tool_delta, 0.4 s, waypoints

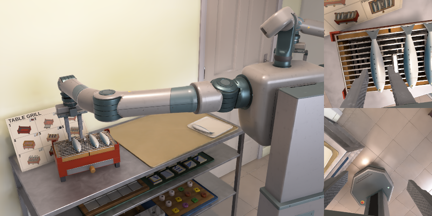R 660 504 1598, 0 100 0, 93 0 -36, 128. L -410 696 1277, 0 100 1, 90 0 44, 41. Base. Camera 873, 0 40 92, 100 1 0

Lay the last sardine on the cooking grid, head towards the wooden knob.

R500500500500500500500 L507589459501499523500 B500500500
